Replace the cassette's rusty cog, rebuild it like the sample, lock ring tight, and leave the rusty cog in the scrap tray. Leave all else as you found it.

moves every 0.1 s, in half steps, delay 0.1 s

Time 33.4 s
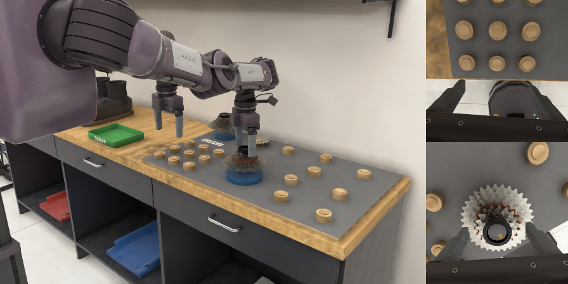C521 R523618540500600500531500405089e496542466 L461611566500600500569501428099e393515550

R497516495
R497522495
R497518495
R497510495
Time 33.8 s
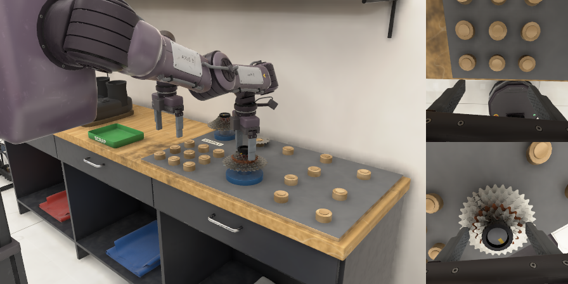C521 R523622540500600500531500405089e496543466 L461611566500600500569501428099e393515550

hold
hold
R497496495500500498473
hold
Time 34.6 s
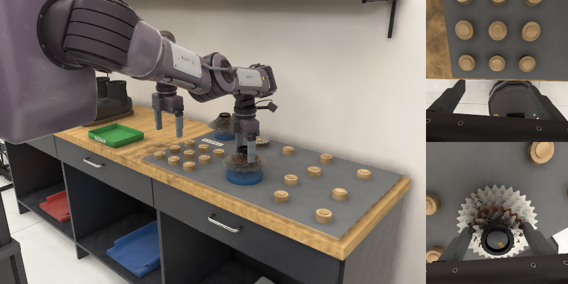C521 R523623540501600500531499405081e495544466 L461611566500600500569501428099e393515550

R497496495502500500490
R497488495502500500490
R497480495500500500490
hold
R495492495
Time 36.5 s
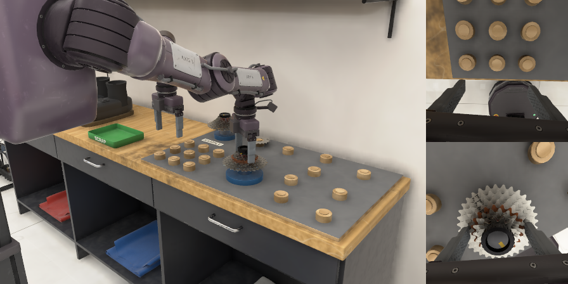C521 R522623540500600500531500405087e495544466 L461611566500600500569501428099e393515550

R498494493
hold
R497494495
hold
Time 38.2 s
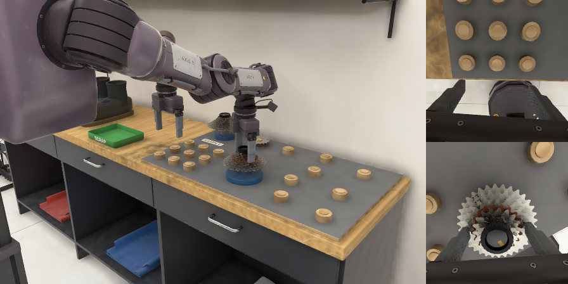C521 R522622540500600500531500405080e496545465 L461611566500600500569501428099e393515550

hold
hold
R495496495500500500490
R497488495500500500490
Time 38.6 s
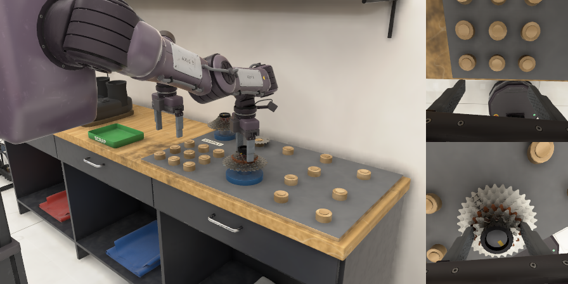C521 R522622540500600500531500405073e496545465 L461611566500600500569501428099e393515550

R497480495
hold
R498492493
hold
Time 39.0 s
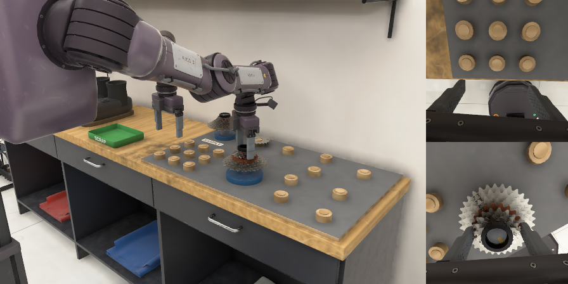C521 R522620540500600500531500405073e496544465 L461611567500600500569501428099e393515550

hold
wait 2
R497482495
R495470495
R495464495
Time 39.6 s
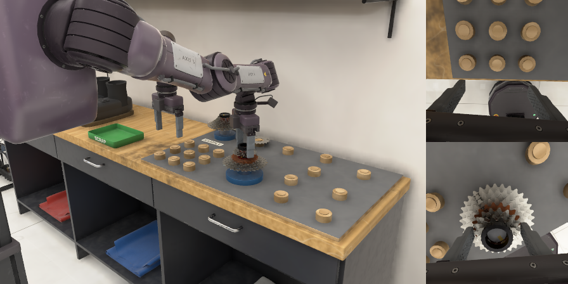C521 R522617540500600500531500405073e497543466 L461611567500600500569501428099e393515550

R497468495
R497480495
hold
R497496495
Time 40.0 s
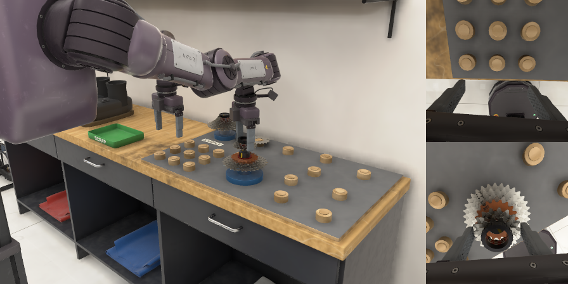C521 R522614539500600500531500405073e497542466 L461611566500600500569501428099e393515550

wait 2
B502501492
B505502478
B509503463
B513503450
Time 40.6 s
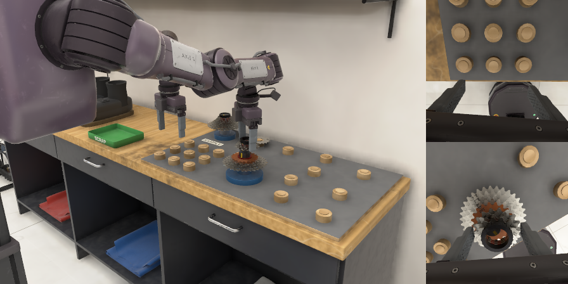C521 R527613535501600500527500404073e500541462 L467611565500600500566500425099e402515553

L503500497500500500500 B516504440
B517504434
B517504431
B517504433
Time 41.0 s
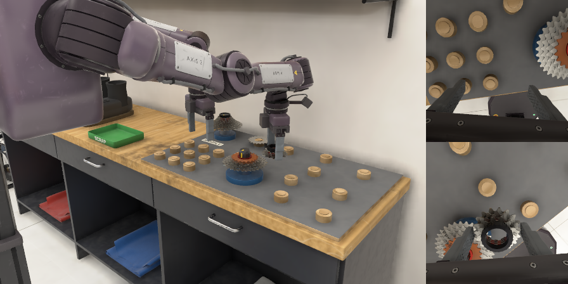C521 R549614516500600500508500400073e507542448 L495612556500600500550500414099e429515557

B516504437
B513504446
B510503457
B507502471
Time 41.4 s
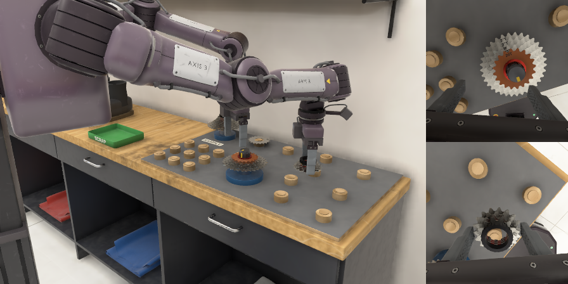C521 R565614491500600500488500401073e511542435 L521612541500600500532500405099e453515556

B504501485
hold
hold
hold
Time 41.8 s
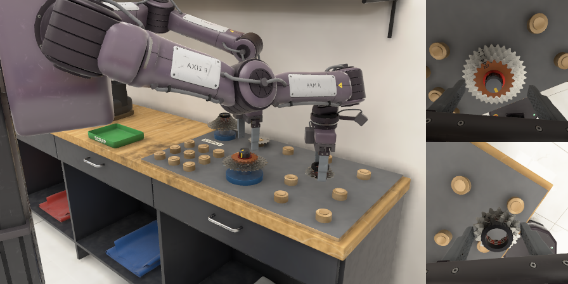C521 R567613487500600500486500401073e512542433 L524611539500600500530500405099e456515555

hold
hold
L492516500
L485534502500498500500
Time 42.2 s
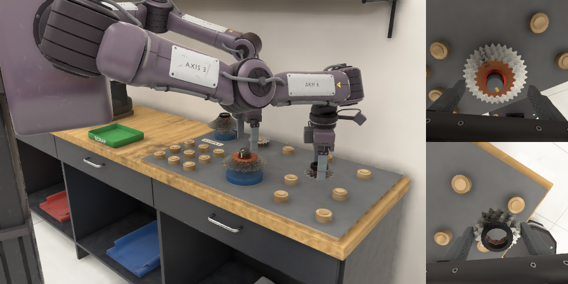C521 R567614488500600500486500401073e512542433 L524612539500600500530500405099e456516555

L487544501
R495496497 L494544499
L499534498
L499520498
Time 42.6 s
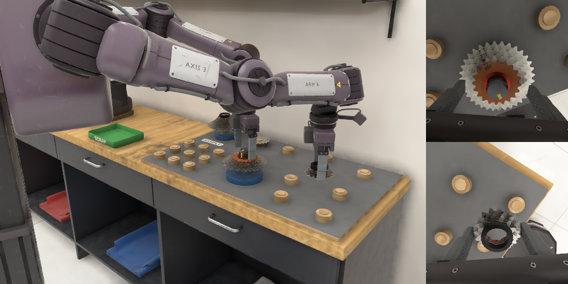C521 R567613488500600500486500401073e512542433 L522622540500600500531500405099e456521554

L496508499
hold
hold
L498498500500500500471
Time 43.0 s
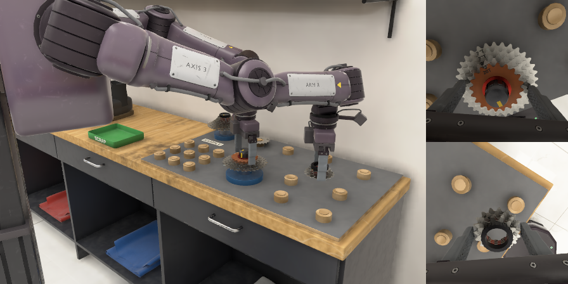C521 R567613487500600500486500401073e512542433 L522624539500600500531500405099e457522554

hold
hold
hold
hold
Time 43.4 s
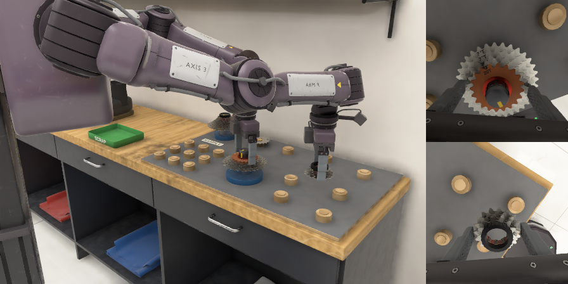C521 R567614487500600500486500401073e512542433 L522624540500600500531500405085e457522554

hold
hold
hold
L497490497500500500490
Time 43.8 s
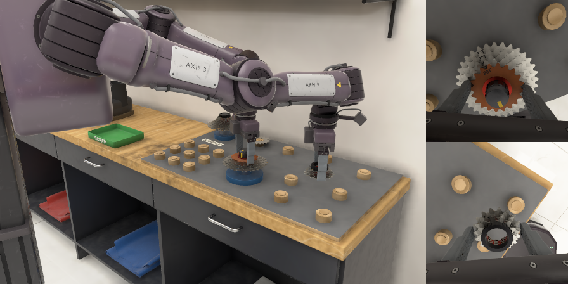C521 R567613488500600500486500401073e512542433 L522624540500600500531500405082e457522554

L497478497
L496468499
L496460499
L496452499
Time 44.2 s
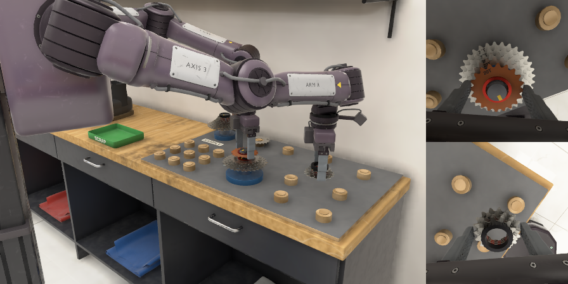C521 R567613488500600500486500401073e512542433 L522618540500600500531500405082e456519556

L493446502e497472503
L481456510e490472514
L468472523
L452486536
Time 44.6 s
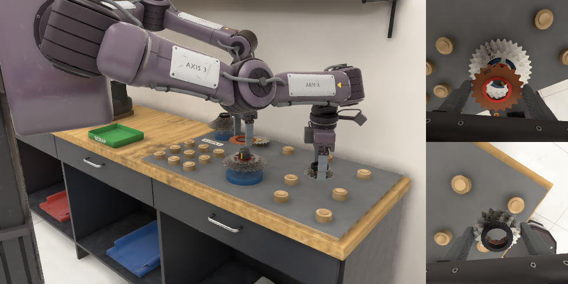C521 R567614487500600500486500401073e512542433 L518608543500600500531500405082e451513560

L439496547500502500500
L426502556
L419504562500502500500
L416504566e427496538
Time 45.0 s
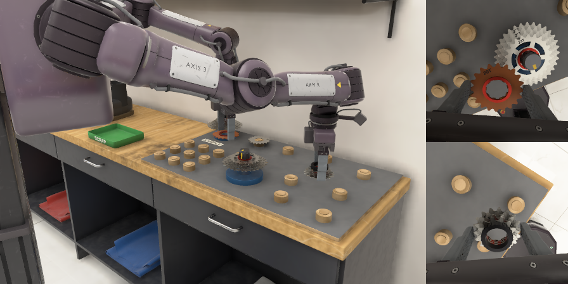C521 R567613488500600500486500401073e512542433 L503609555500600500529500404082e436513571

L416502564500502500500e424496533
L414502563e421500528
L414504563e422502522
L416504564500502500500e424500516
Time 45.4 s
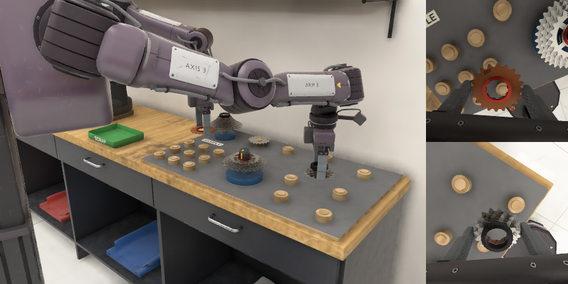C521 R567613488500600500486500401073e512542433 L485610570500600500528500404082e416512578

L416502564e425502510
L416502564e429504505
L416504564501502502500e434504502
L416502564
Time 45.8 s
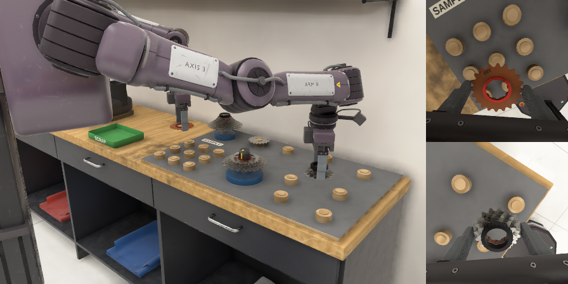C521 R567613488500600500486500401073e512542433 L466611585500600500527500404082e398513579

L416502564500502500500
L416504564
L416502564
L416502564502502500500
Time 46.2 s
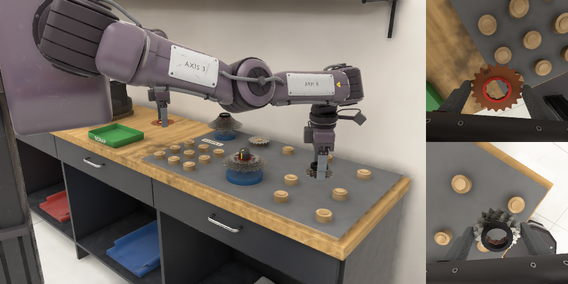C521 R567613488500600500486500401073e512542433 L448612600500600499526499403082e383515577

L416502564
L416502564
L416502564500502500500
L416502564
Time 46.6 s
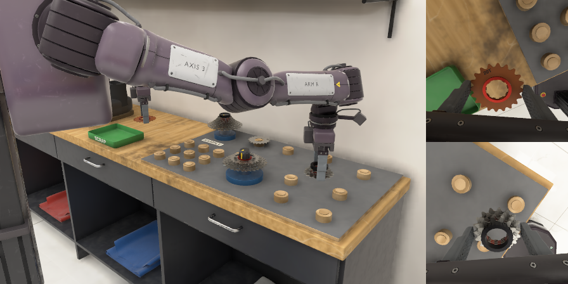C521 R567613488500600500486500401073e512541433 L429614615501600499524499403082e373517574

L416502564
L417502562501502502500
L417502562
L421502561502502500500
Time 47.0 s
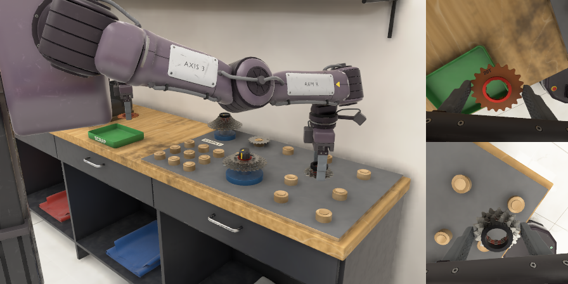C521 R567613488500600500486500401073e512541433 L410615630500600499523499403082e372517573

L426502558
L434502550
L447504538
L463506526502502500500
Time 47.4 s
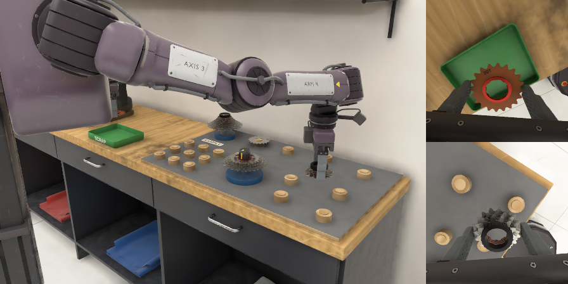C521 R567613488500600500486500401073e512541433 L396616642500600500522500402082e377517575

L478512515
L488512505
hold
L497498495
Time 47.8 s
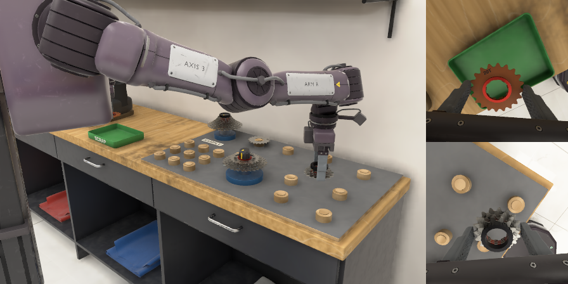C521 R567613488500600500486500401073e512542433 L393619645500600500521500402082e380518576

hold
hold
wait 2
L501496494
hold
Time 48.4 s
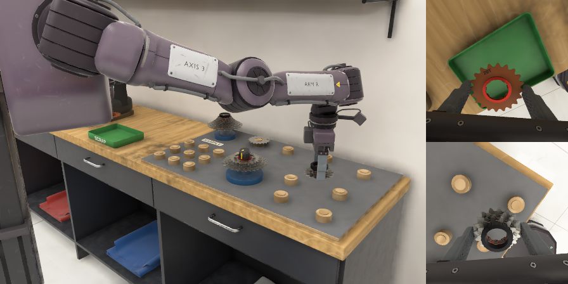C521 R567613488500600500486500401073e512541433 L393619644500600500521500402082e379518576

hold
hold
L511506490
L520520484
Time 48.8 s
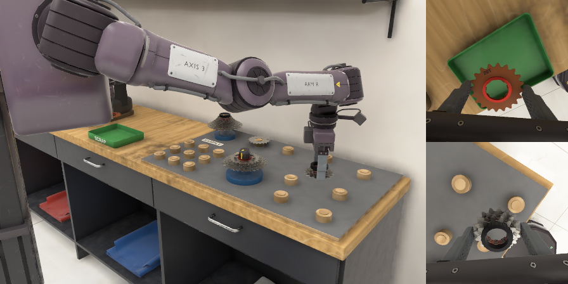C521 R567613488500600500486500401073e512541433 L395620643500600500521500402082e379518576

L515540487
L506558493
L499566498
L499564498
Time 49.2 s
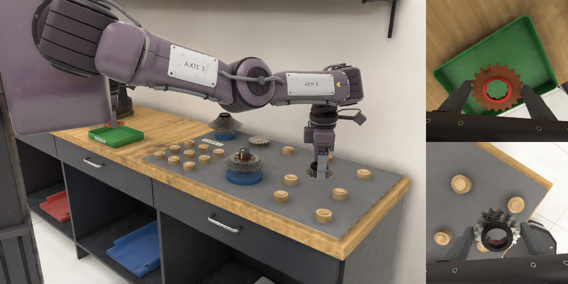C521 R567613488500600500486500401073e512541433 L396632643500600500521500402082e385523577

L497548495
L497530495
L499518496
L501512496500500500510
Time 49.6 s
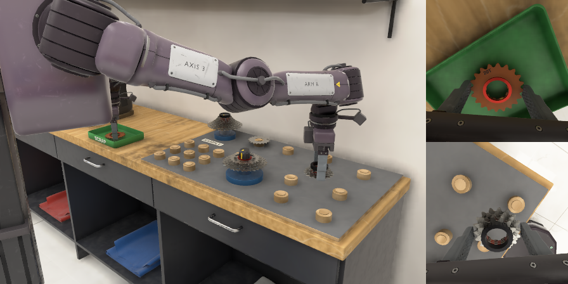C521 R567613488500600500486500401073e512542433 L396641643500600500521500402082e389528577

L499506496500500500508
hold
hold
hold
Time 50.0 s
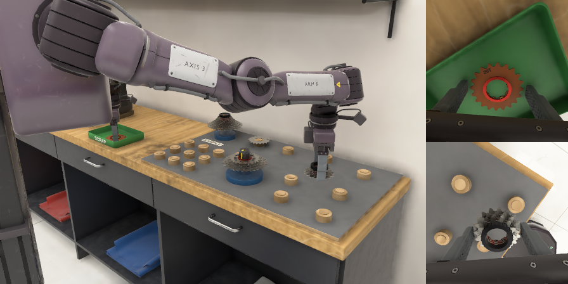C521 R567613488500600500486500401073e512542433 L396642642500600500521500402091e390529577

L499492498
L499488498500500500469
hold
hold
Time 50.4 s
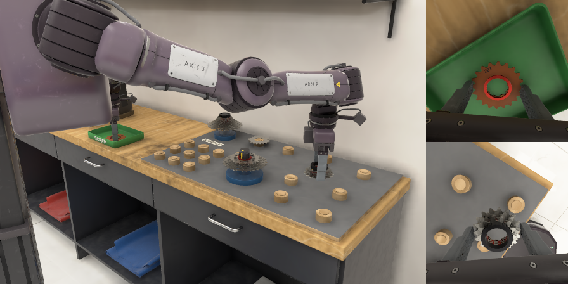C521 R567613488500600500486500401073e512541433 L396641643500600500521500402061e390529577

hold
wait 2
L499500496
L498502493500500500474
hold
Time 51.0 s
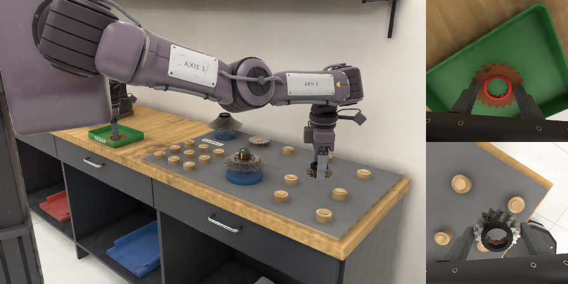C521 R567613488500600500486500401073e512541433 L396642642500600500521500402059e390529577

hold
hold
hold
hold
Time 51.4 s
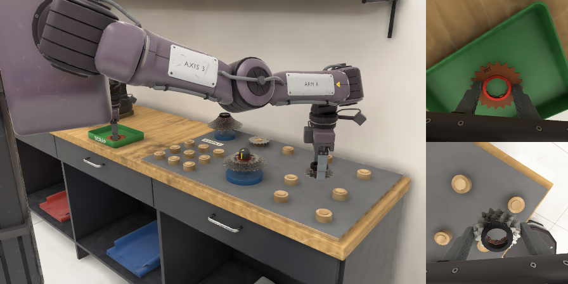C521 R567613488500600500486500401073e512542433 L396642642500600500521500402044e390529577

L499494496502500500490
L499478496502500500490
L499456498
L497432497
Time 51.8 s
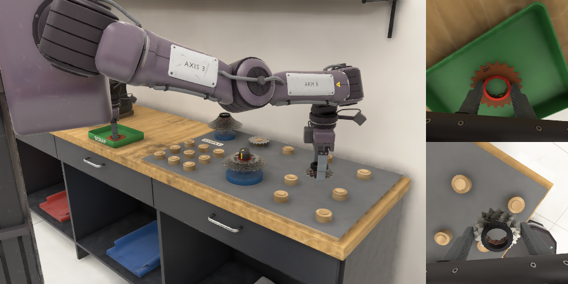C521 R567613488500600500486500401073e512541433 L396638642500600501521501402044e387525577

L499414496
L499406494
L498408493498500500500
L497426495
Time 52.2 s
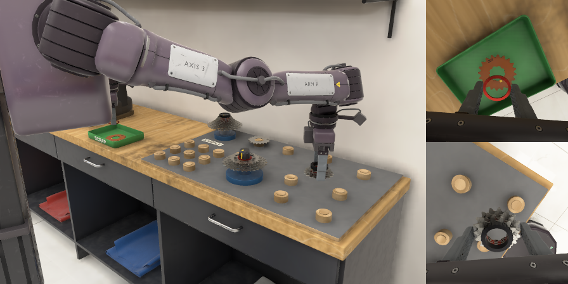C521 R567613488500600500486500401073e512541433 L396621642500600501521501402044e377518575

L499448496
L499472496
hold
hold
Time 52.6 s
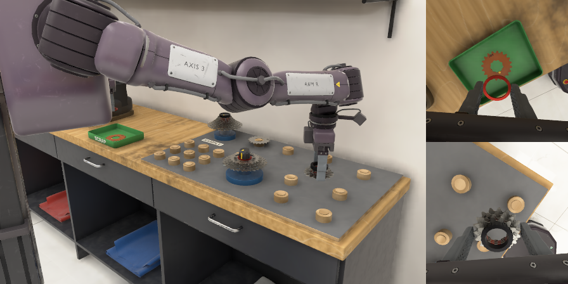C521 R567613488500600500486500401073e512541433 L396611642500600500521500402044e375517575

hold
B506503495
B517509488
B528515480
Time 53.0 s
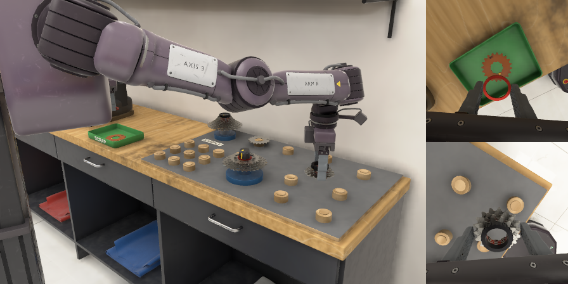C521 R570613487501600501483501401073e514541434 L403611646501600500519500402044e380517578

B536519475
B539520472
B538519472
B534517476
